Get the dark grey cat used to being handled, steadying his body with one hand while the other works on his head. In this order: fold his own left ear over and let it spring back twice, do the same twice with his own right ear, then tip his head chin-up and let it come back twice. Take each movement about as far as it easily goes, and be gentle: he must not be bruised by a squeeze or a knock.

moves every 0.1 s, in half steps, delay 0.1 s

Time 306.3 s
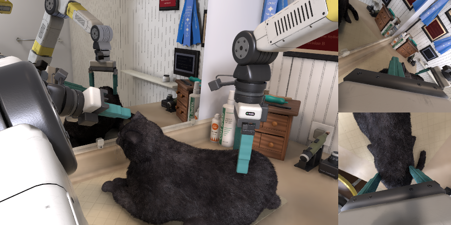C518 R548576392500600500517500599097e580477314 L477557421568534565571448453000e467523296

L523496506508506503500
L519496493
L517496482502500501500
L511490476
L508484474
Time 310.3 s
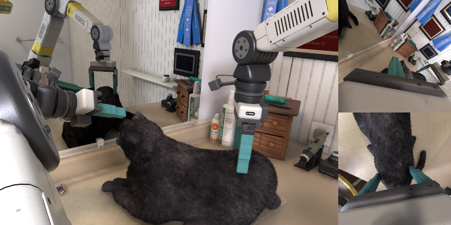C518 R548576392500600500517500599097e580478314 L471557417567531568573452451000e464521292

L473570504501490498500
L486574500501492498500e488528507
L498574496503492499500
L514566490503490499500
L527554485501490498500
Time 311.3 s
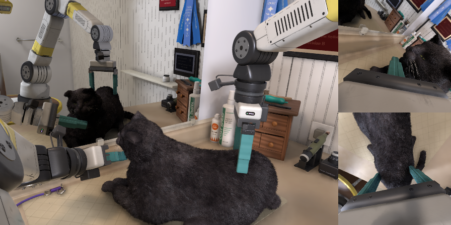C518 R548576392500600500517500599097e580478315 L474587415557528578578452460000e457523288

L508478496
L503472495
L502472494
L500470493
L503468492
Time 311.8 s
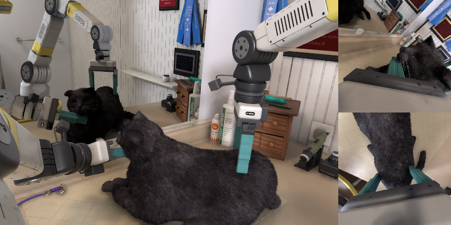C518 R548576392500600500517500599097e580478314 L476582413556529578579452461000e458519286

L504468491
L506468492
L507470493
L506474495
hold
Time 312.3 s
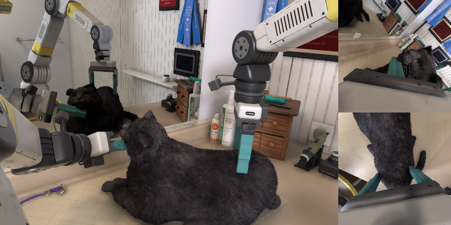C518 R548576392500600500517500599097e580478314 L477576412555529578579452462000e460514284

L502490497
L497512501
L494534505
L496550507e493542524
L498552503
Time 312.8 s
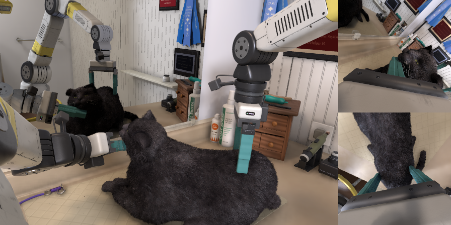C518 R548576392500600500517500599097e580478314 L476578413556528578579452461000e459517285

L496538499
L495520497
L498508496
L499500497
L502488497
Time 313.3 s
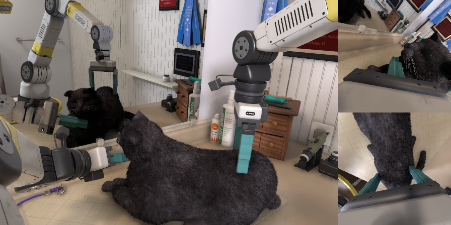C518 R548576392500600500517500599097e580478314 L476587414556528578578452461000e458522287

L505478496
L505474496
L501474496
L500472493
L501468491
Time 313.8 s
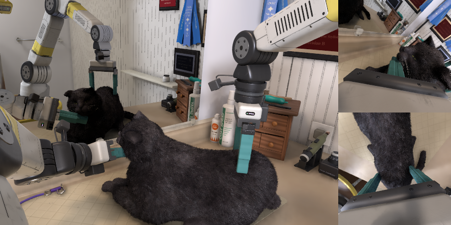C518 R548576392500600500517500599097e580478314 L476582414556529578579452461000e459519286

L504468491
L506468492
L507470493
L506474495
hold
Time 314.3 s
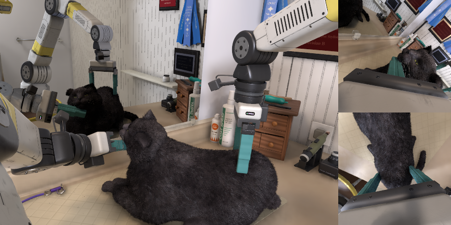C518 R548576392500600500517500599097e580478314 L477576412555529578579452462000e460514284

hold
hold
L497512501
L494536505
L494552505
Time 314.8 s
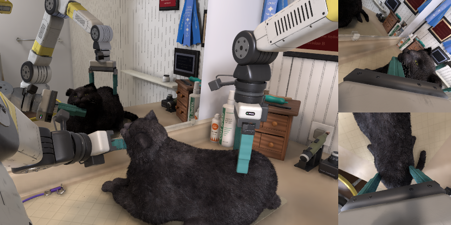C518 R548576392500600500517500599097e580478314 L477577413556528578579452461000e460514284

L498554503
L496540499
L493520496
L483504489
L473496479
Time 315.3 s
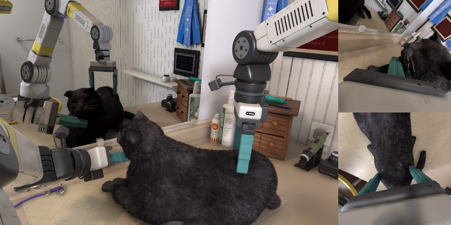C518 R548576392500600500517500599097e580478314 L475586414556528578578452461000e457522287

L461486469
L452476457
L447466450e490478472
R499500497500500500513 L447456447
L448452448
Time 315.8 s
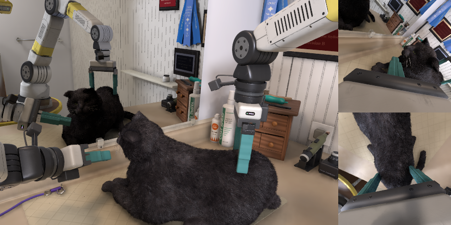C518 R548576392500600500517500599097e580478315 L463580404556528578579452461000e454517280

L452454450500500500540
R502490497 L462462460500500500540
R502478497 L473474472500502500540
R501456498 L488488485500502500540
R498438499 L497494493500500500540
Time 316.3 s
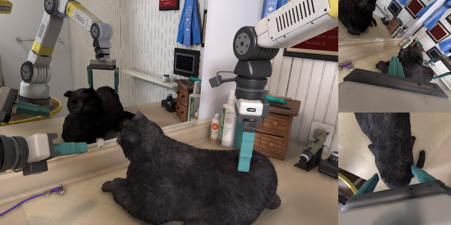C518 R548573392500600500517500599110e580477314 L452571394556529578579452461000e452511272

R501426498 L501496496501500498540
R501424498 L501498498500500500540
R501434498 L501500498500500500540
R501450498 L501498498502500501539
R501474498
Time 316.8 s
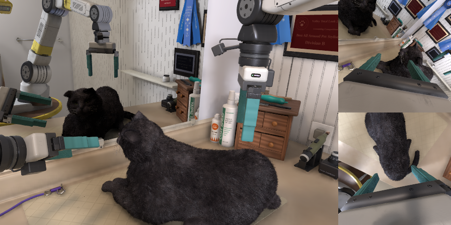C518 R548554392500600500517500599110e581475310 L452571393556528578578452461101e452511271

L501498498500500500500
hold
R502498497
hold
hold
hold
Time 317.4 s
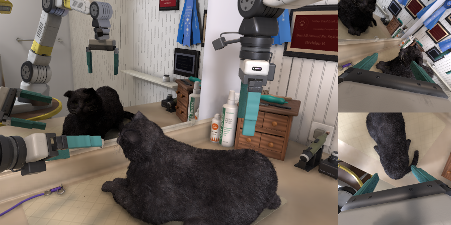C518 R548552392500600500517500599110e581475310 L452571393556528578579452461110e452511271

hold
hold
hold
hold
hold
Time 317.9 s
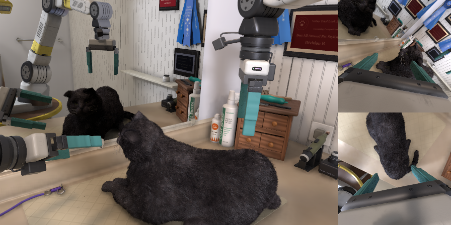C518 R548552392500600500517500599110e581475310 L452571393556528578579452461110e452511271

hold
hold
hold
hold
hold
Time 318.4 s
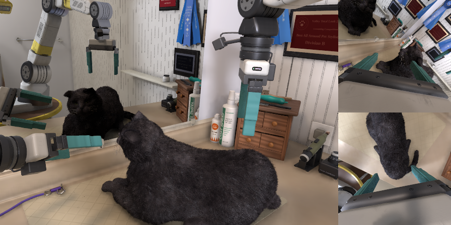C518 R548552392500600500517500599110e581475310 L452571393556528578579452461110e452511271

done
